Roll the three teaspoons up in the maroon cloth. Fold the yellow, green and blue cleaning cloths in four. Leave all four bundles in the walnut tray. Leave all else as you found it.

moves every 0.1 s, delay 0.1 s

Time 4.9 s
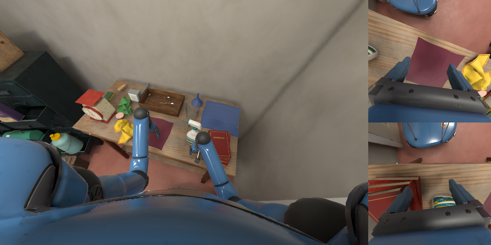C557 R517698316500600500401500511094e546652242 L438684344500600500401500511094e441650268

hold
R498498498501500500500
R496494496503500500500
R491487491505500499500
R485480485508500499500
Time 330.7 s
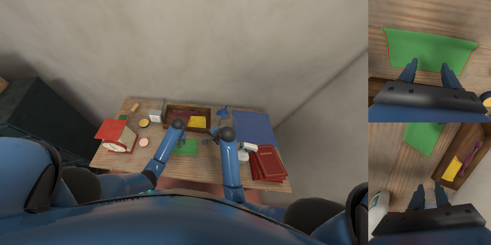C557 R536674337492590543444460573028e548653239 L485703340500600500401500512060e451650267

L500516500
L500517501
L501517501
L501517500500499500500
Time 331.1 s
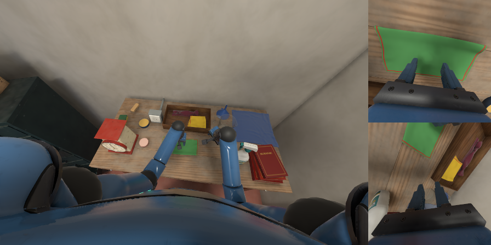C557 R536674337492590543444460573028e548653239 L485709340500600500401500511060e451650267

L500517500
L500512501
L500507500
hold
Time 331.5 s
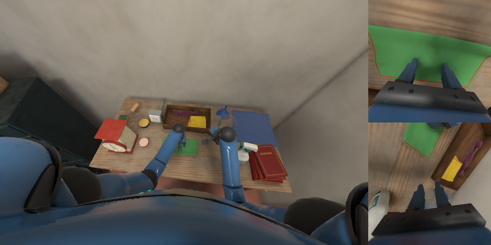C557 R536674337492590543444460573028e548653239 L485717340500600500401500510060e451650268

L500501499
hold
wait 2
L500501500
L500502500
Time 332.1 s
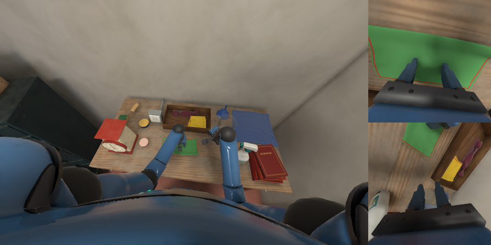C557 R536674337492590543444460573028e548653239 L485717340500600500401500510060e451650268

L500502500
L500502500
hold
hold
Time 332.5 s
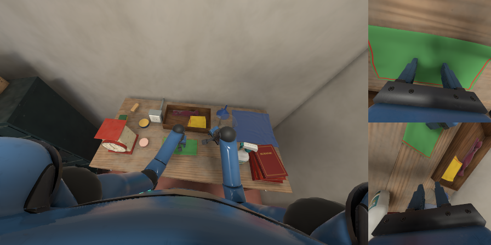C557 R536674337492590543444460573028e548653239 L485718340500600500401500510060e451650268

L500501500500500501497
hold
L500502500
L500502500500500500497
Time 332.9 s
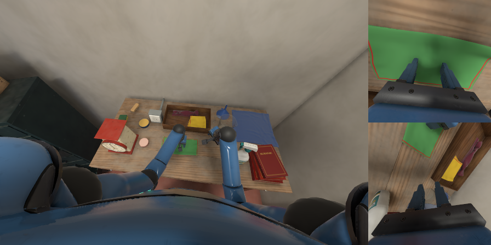C557 R536674337492590543444460573028e548653239 L485718340500600500401500510057e451650269

hold
L499502500500500500497
hold
L499502499500500500497
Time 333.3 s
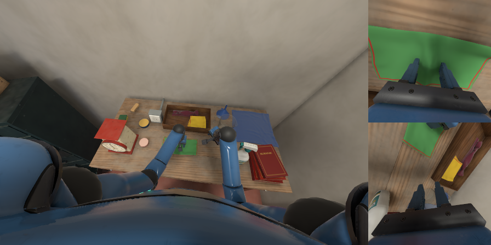C557 R536674337491590543444460573028e548653239 L485718340500600500401500510051e451650269

hold
L499502499499500500497
hold
L500502500500500500497
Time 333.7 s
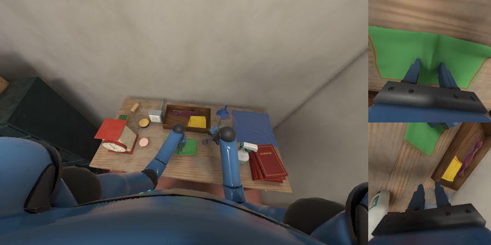C557 R536674337492590543444460573028e548653239 L485718340500600500401500510046e451650269

hold
L500502499500500500497
hold
L499503499500500500497
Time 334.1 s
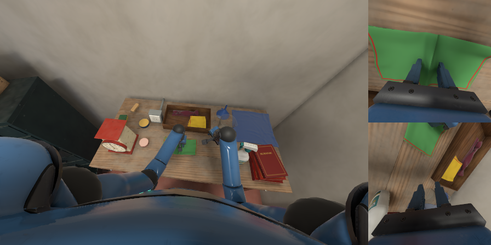C557 R536674337492590543444460573028e548653239 L485718340500600500401500510040e451650269

hold
L500502499499500500497
hold
L499503500500500500497
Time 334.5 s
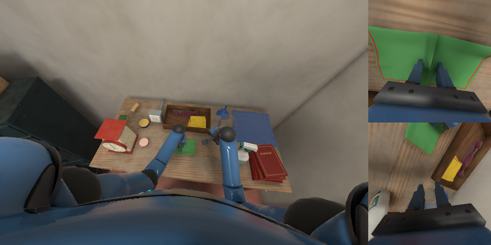C557 R536674337492590543444460573028e548653239 L485718340500600500401500510035e451650269

hold
L499502499500500500497
hold
L500503499499500500497
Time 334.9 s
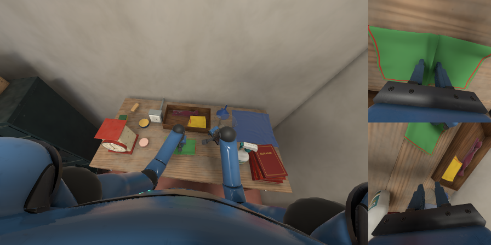C557 R536674337491590543444460573028e548653239 L485718340500600501401500510029e451650268

hold
L500503499500500500497
hold
L499502499499500500497
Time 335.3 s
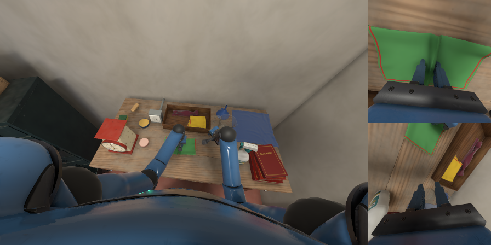C557 R536674338492590543444460573028e548653239 L485718340500600501401500510024e451650269

hold
L500503499500500500497
hold
L500502499500500500497
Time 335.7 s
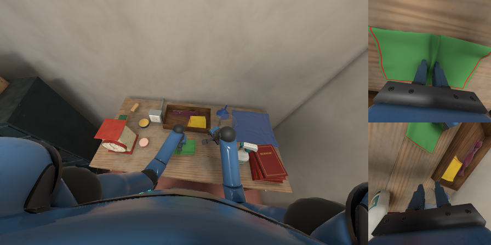C557 R536674337492590543444460573028e548653239 L485718340500600500401500510019e451650268

hold
L499503499499500501497
hold
L499503499500500500497
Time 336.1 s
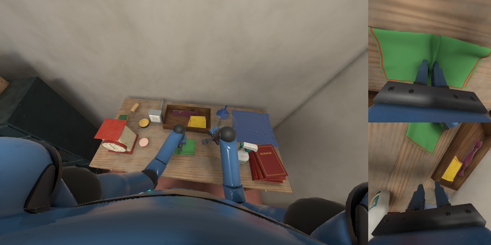C557 R536674337491590543444460573028e548653239 L485718340500600500401500510015e451650269

hold
L498502499500500500497
hold
L499503500
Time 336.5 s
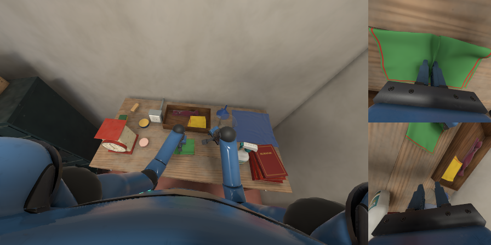C557 R536674337491590543444460573028e548653239 L485718340500600500401500510012e451650268

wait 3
R500500501
hold
L499502499
hold
hold
L499503499
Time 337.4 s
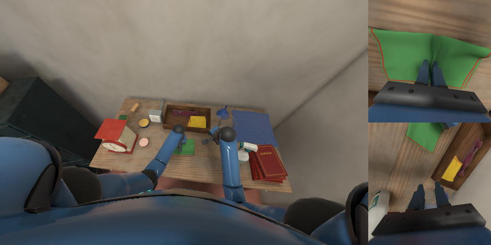C557 R536674338491590543444460573028e548653239 L485718340500600500401500510012e451650268

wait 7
L500501500500500500496
L499502500499500501500
L499502499
L499501499
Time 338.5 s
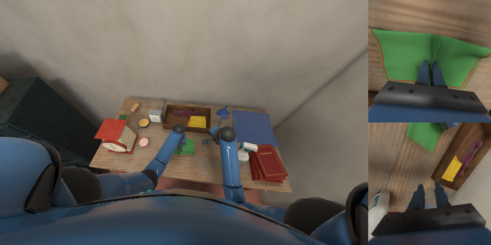C557 R536674338492590543444460573028e548653239 L485718340500600500401500510010e451650269

L499502499500499500497
L499502499500499500497
hold
L499503499499500501500
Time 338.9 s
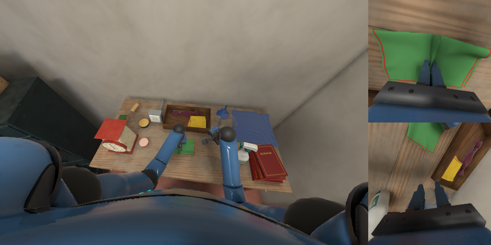C557 R536674338491590543444460573028e548653239 L485717341500600500400500509007e451650269

L499503499499500501497
hold
hold
L498504499
